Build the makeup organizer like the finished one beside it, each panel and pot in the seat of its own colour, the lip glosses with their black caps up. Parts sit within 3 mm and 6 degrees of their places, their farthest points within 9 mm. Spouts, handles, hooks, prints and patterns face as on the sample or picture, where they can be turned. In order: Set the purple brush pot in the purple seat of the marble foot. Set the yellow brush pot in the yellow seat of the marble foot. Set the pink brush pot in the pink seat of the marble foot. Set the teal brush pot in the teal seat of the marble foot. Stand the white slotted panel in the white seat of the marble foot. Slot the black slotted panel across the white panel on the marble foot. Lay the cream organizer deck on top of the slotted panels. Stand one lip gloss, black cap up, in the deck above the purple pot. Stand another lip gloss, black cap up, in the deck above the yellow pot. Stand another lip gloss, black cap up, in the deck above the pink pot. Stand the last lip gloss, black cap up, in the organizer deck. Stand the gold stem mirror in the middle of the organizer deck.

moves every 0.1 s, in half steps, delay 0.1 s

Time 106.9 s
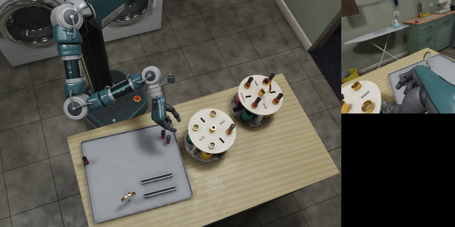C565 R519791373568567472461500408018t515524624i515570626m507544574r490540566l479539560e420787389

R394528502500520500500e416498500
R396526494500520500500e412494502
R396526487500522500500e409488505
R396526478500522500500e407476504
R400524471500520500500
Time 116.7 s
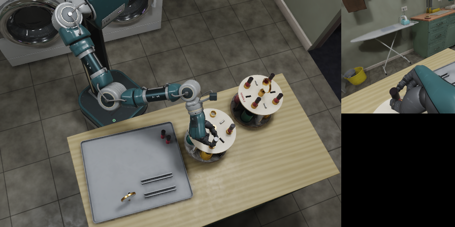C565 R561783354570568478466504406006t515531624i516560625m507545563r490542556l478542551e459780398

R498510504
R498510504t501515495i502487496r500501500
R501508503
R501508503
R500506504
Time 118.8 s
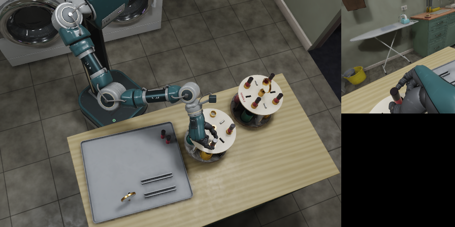C565 R561787354569568478466504406018t515523624i515570626m506544567r490542559l478540554e459781399

R498496504r500500503
Rm500500502r500500502l501499504
Rm500500502r500500502l500500502
R499498502
R498496504m500500502l500500501
R495490504r500499501
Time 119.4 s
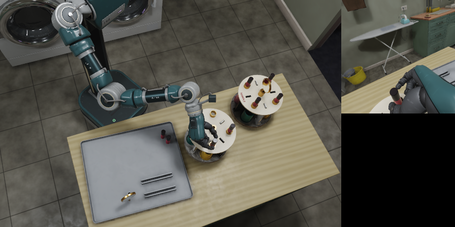C565 R561786354569568478466504406019t515523624i515571626m506544572r490541565l478539559e459781399

R490482506
R485472508m500499501r500499501e492492486
R470474513500498500500
R455482521500494500500
R434500530498492499500
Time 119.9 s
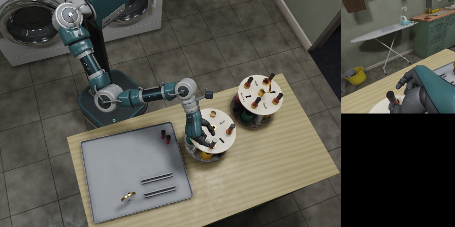C565 R555781357570568479468504405018t515523624i515571626m506543574r490540566l479539560e454782396

R418520537498488499500
R408536539497486501500e397544489
R407546541497486501500e387538493
R410556540498486499500e384536500
R415566540498486499500e382532508
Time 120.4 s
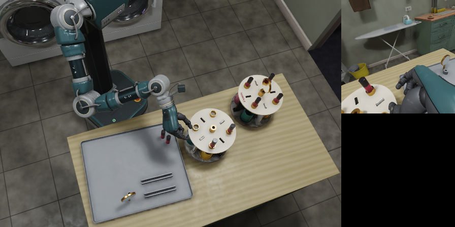C565 R532790366573567486479503402018t515523624i515571626m506543574r490540566l479539560e428793394

R418572537497486501500e381524513
R422574535497488501500e382514516
R427572533498490499500e390506518
R435566531498490499500e402498517
R450552525498492499500
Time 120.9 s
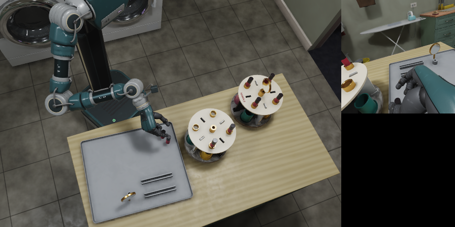C565 R512808375574567492489501401018t515523624i515571626m506543574r490540566l479539560e399796399

R468534517497494501500
R484518509
R493506505500498500500
hold
hold
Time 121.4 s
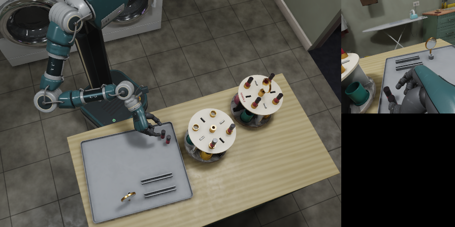C565 R507813377574567494492500400018t515523624i515571626m506543574r490540566l479539560e392795400

hold
hold
hold
R502500501
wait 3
R501502503
R504508502
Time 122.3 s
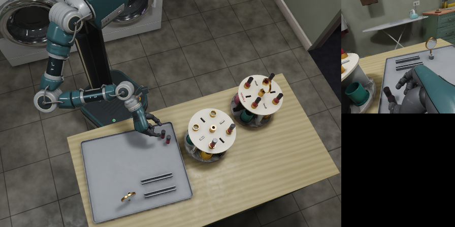C565 R507813377574567494492500400018t515523624i515571626m506543574r490540566l479539560e393795400

R508516502
R510522503
R511526501
R511526501
R511524501
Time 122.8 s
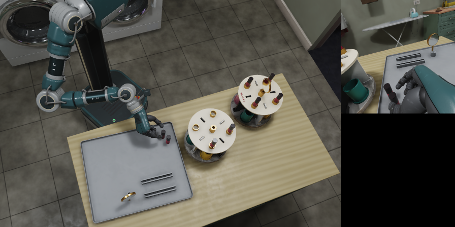C565 R510819377574567494492500400018t515523624i515571626m506543574r490540566l479539560e394798402

R511522501t500502500i500496499
R508516502t500504500i500494499e506502501
R505508503i500494500e504498497
R502502501t500504500
Rt500503500i500496500
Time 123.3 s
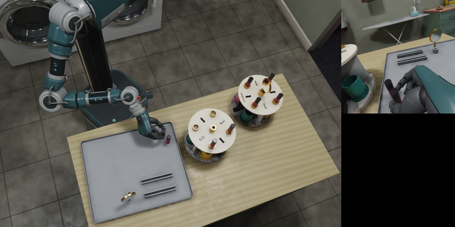C565 R512823377574567494492500400011t515527624i515565626m506543574r490540566l479539560e396799403

Rt500503500i500495500
Rt500503500i500494500
Rt500504500
Rt500501500i500498499
Rt500506499i501493498m500500499r500500499l500500499
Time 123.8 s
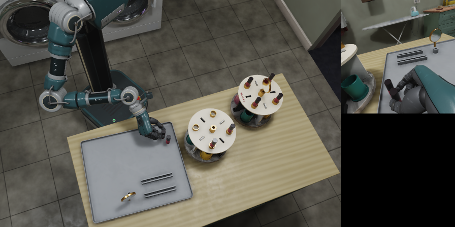C565 R512823377574567494492500400007t515530625i515561626m506543574r490540566l479539560e396799403

Rt501511497i502488496m500500497r500500497l501500497
Rt501514495i502486495
R499494502m500500497r500500497
R499486502t501515495i502486495m500500497r500500497l501500497
R499472502t501515496m500500497
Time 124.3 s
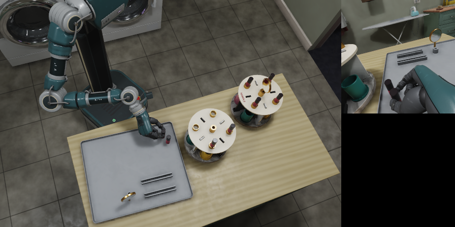C565 R512822377574567494492500400005t515530624i516559625m506543570r490540562l479539556e396799403

R500462504m500500497r500500497
R500450504m500500497r500500497l500500498
R503440504e510484478
R511430504500498500500m500500497r500501498l500500498e521482475
R523424508500496500500e537484474
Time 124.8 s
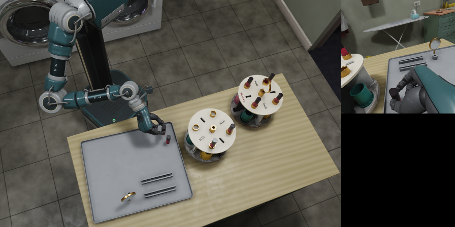C565 R513809377574567494492500400005t515531624i516559625m506544566r491540558l479539553e399796399

R541418513500494500500t502515496m500500497r499501498l500501499e556488476
R555414516500492500500e572486476
R564412517500490500500e586484476
R567414518500490500500m500501499r500502499l500501499e589478478
R571418520500488500500
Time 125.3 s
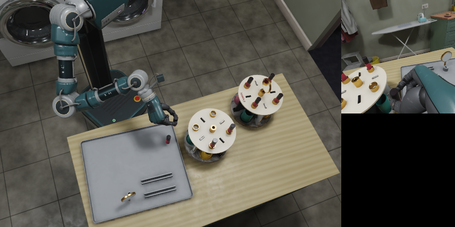C565 R527787380575567500499501400005t515531624i516559625m506544563r490541557l478540552e418792393

R574424520500488500500
R582444522500488500500
R590464524500486500500
R596488525498486499500
R596502525498486499500e568484514
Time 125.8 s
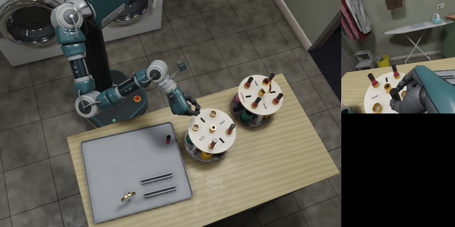C565 R549775385574567509511501401006t515531624i516559625m506545563r490542556l478541551e441786393

R581514523500488500500e552488513
R561514517500490500500
R535514510
R517510507
R504506505
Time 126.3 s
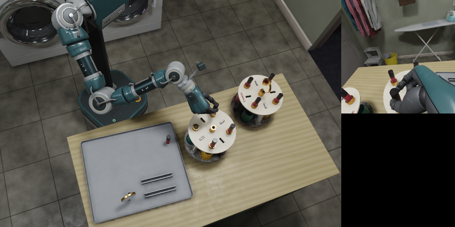C565 R563778389573567514518501402006t515531624i516559625m506545563r490542556l478541551e451785396

hold
hold
hold
R499502502
R499504502501500498500
R499506502
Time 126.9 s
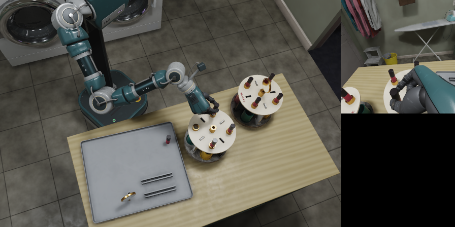C565 R563779389573567514518501402006t515531624i516559625m506545563r490542556l478541551e450785396

R501508503
R501510503502500501500
R501512503
R499510502
R499510502
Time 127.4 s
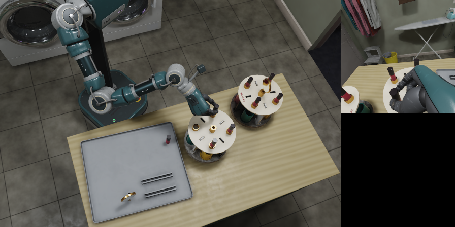C565 R563782389573566515518502402006t515531624i516559625m506545563r490542556l478541551e450786397

R501510503
R500510504
R500510504
R498510504
R499510502
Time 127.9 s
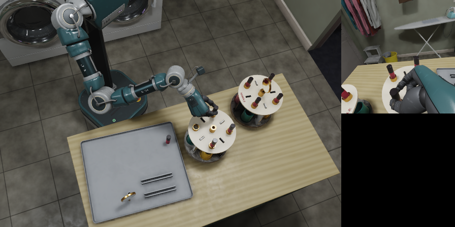C565 R563785389573566515518502402006t515531624i516559625m506545563r490542556l478541551e449788398

hold
R501502503
hold
hold
R499500502t501511497i502490497l500501500
R499498502t500504499i500497499l500501500
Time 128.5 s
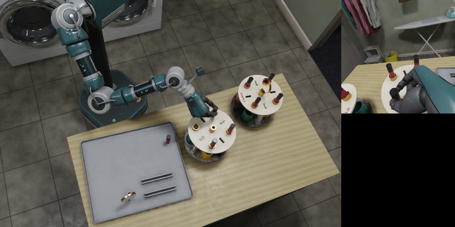C565 R563786389573566515518502402006t516531624i516559625m506545563r490542556l478541551e448788398

Rt500499500i500501500l500499500
R501498503t500499500i500501500l500499500
Rt500498500i500502500
Rt500498500i500502500
Rt500494500i499507500m500500502r500499501l501500501
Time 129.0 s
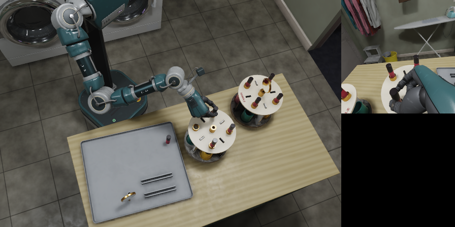C565 R563786388573566515518502402010t516528624i516562626m506545563r490542556l478541551e448788398

Rt499493500i499508500r500497503l501498503
Rt500496500m500499507r500498506l501499505
Rt500499500m500499504
Rt500501500m500499507r500500503l500500502
R496494503m500500505r500500502l500500502
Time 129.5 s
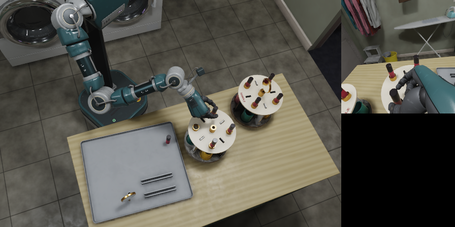C565 R563786388573566515518502402019t515523624i515570626m506543569r490540562l478540556e449788398

R495486502m500500505r500500502
R487476500r500500502
R477472497500502500500r500500502l501500502
R457480490500504500500r500500502e471494482
R441490484500508500500r500500502e454500480
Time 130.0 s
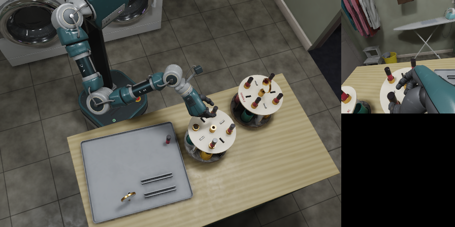C565 R558781387574566514517502401018t515523624i515570626m507543574r490540565l479539559e446787395

R422508476500512500500l500500501
R411524472498514499500
R406540472497516501500
R407550470499516502500e405520499
R412562473499514502500e402516504
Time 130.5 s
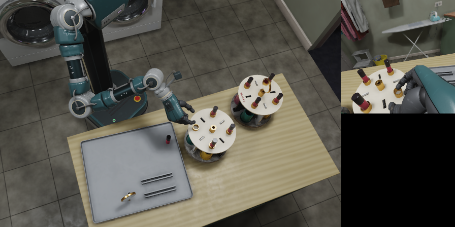C565 R536788379575567504504501400018t515523624i515570626m507543574r490540566l479539559e425792393

R419570474498514499500e402516508
R424574477498514499500
R429574480500512500500
R443570483500510500500
R458562489
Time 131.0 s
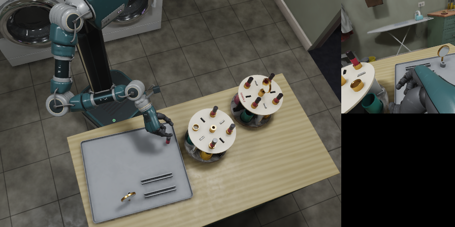C565 R516806372575566495493501400018t515523624i515570626m507543574r490540566l479539559e402796397

R476544494499504502500
R489526499
R499512502e495498502
R501504503e496494498
Re496496498
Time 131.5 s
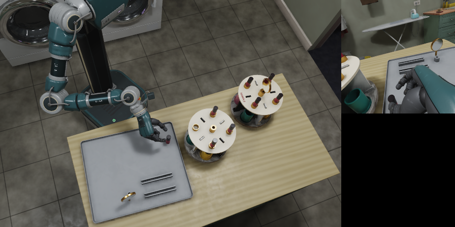C565 R513813371574567494491500400018t515523624i515570626m507543574r490540566l479539559e398796399

hold
hold
R501502503
R504506502
R508514502
R511520501
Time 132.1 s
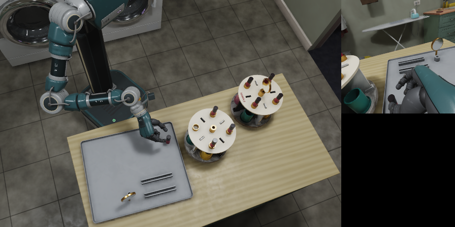C565 R514815371574567494491500400018t515523624i515570626m507543574r490540566l479539559e399797400

R513526500
R513528500
R511526501
R508522502t500503500i500496500
R507514504t500505500i501494500
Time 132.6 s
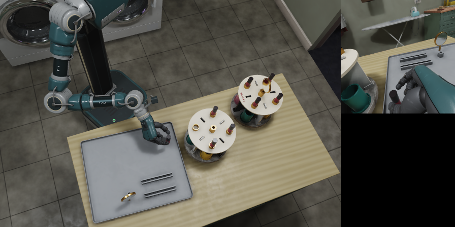C565 R517822370574567494491500400017t515524624i515570626m507543574r490540566l479539559e402800402

R504508502t500505500i501494500
R502502501t500505500i501494500
Rt500504500i500494500
Rt500504500i500494500
Rt500502500
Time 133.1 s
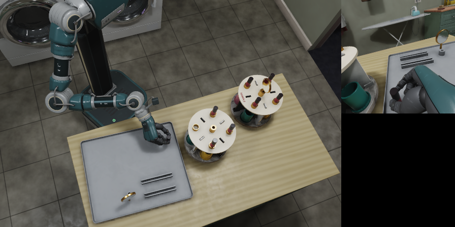C565 R518823370574567494491500400007t515530625i516561626m507543574r490540566l479539559e402800403

Rt500505499i501494498r500500499
Rt501511497i502489496m500500497r500500497l500500497
R501500503t501515495i502486494l501500497
Ri502487495m500500497r500500497
Rt501516495i502485495m500500497r500500497l501501498
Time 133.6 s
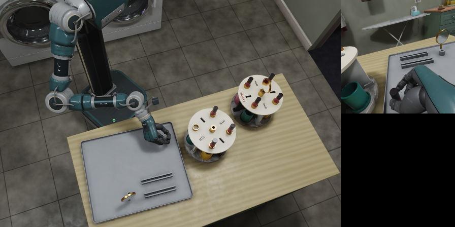C565 R518823370574567494491500400005t516531624i516559625m507544571r490540563l479539557e402800403

R499492502m500500497l501500498e498494492
R499486502m500500497r500500497l500500498e499492490
R499474502m500500497r500500497l500500498e500490488
R500462504e502490488
R503448504m500500497r500501497l500501498e507486483
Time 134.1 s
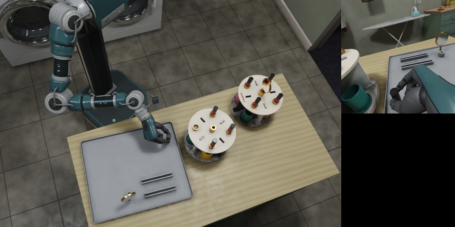C565 R518819370574567494491500400005t515531624i516559626m507544567r490540559l479540554e402798401

R505438503e513484480
R515426501500498500500m500500497l500501498e524482477
R523416503500496500500e535480473
R531406506500494500500m500501498r499501499l500501499e548476471
R537400507500494500500e559472471
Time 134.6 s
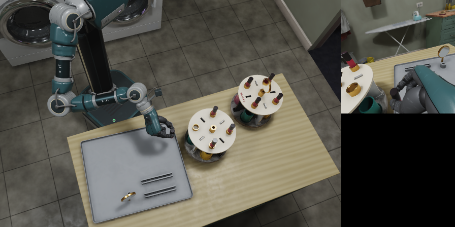C565 R522799370574567495494500400005t515531624i516559626m507544563r490541557l478541551e410794394

R542400507500494500500e567470473
R546406507500494500500r500502499e571468477
R557426508500492500500e575470484
R566448509500492500500
R564476508500492500500
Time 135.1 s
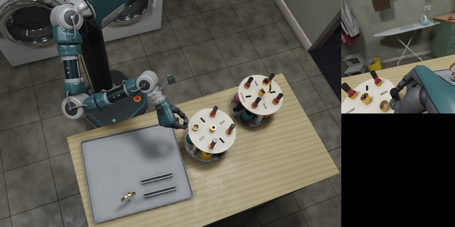C565 R536778371574567500500501400006t515531624i516559626m507545563r490543556l478542551e429787390

R554496509500492500500
R535506507
R516506504
R505504503
hold
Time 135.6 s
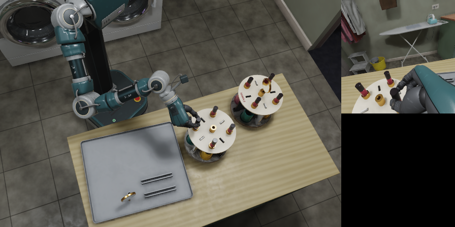C565 R545779372574567503503501400006t515531624i516559626m507545563r490543556l478542551e435786391

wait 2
R498500504
R498502504
R501506503
R501508503498500499500
R501510503
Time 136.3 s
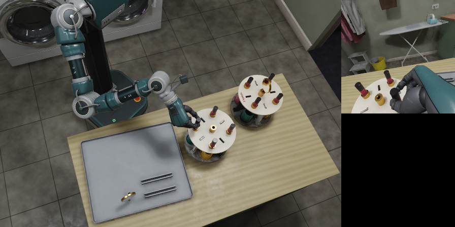C565 R545780372574567503503501400006t515531624i516559626m507545563r490543556l478542551e435787391

R500510504
R500512504
R500512504
R499510502
R499510502
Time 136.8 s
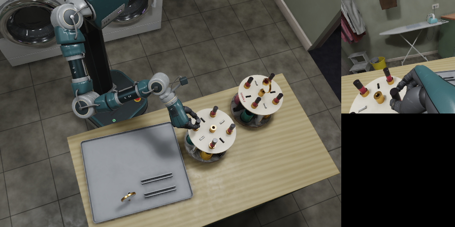C565 R545783373574567503503500400006t515531624i516559626m507545563r490543556l478542551e434788392

R499510502
R501510503
R501508503
R501508503
hold
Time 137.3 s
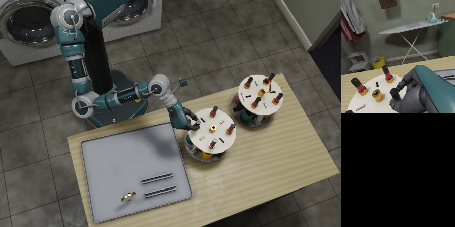C565 R545786373574567502503500400006t515531624i516559626m507545563r490543556l478542551e433789393

R499504502
hold
hold
R501500503t500508498i501493498
R501498503500500500500t499500500i500500501
R501498503t500499500i500501500
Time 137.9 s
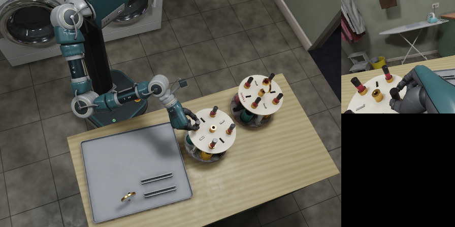C565 R545786372575567502503500400006t516531624i516559626m507545563r490543556l478542551e433789393

Rt500498500i500501500
Rt500498500i500502499
Rt500498500i500503500
Rt500493500i500509500m500499504r500499504l500498502
Rt499494500i499508500l501497503
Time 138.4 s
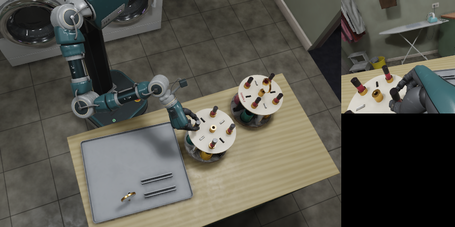C565 R545786372575567503503500400011t516527625i516563626m507545563r490543556l478542551e433789393

R500496504t499497500m499499508r500498507l501498505
Rm499499507
Rm500500506r500500504
Rm500500502r500500502l500500502
Rm500501502r500500502
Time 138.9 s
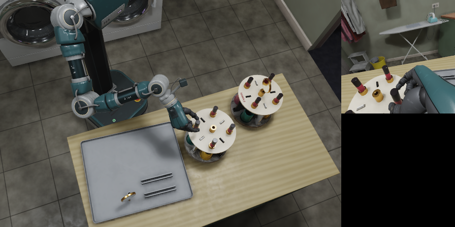C565 R545785373575567503503500400018t515523625i515571626m506543572r490541563l479539556e433789393

Rl500500502
R498496504r500500502l500500502
R495492504m500500501r500499501
R492482502e494488490
R487470502
R478466495500498500500
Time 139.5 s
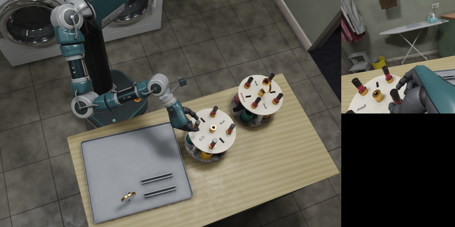C565 R544783372575566502503500400018t515523625i515571626m506543574r490540566l478539559e432788391

R470468484499496502500
R456482464499492502500t500503499i500496499
R444498449499488502500t501508498i501492498m500500499r500500499l501500499
R433514434500486504500t500502500i500497500m500500501r500500501l501500500e410480476
R430522428500486504500t500506499i501494499m500500499r500500499l500500499e404474480
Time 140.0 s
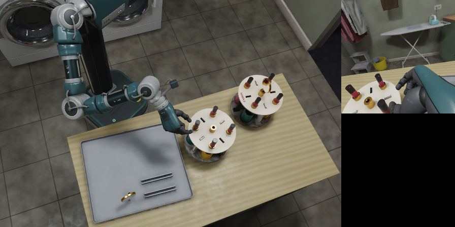C565 R533779364573567507510500400012t515528623i515566625m506543573r490540565l479539559e418784386

R427526424498486504500t500509498i501491498m500500497r500500497l500500498e406470485
R426528426498484504500t500498500i500502500m500500501r500500501l500500501
R425528425498484504500t500495501m500500502r500500501
R425526425500484504500m500500502
R426526426500484504500
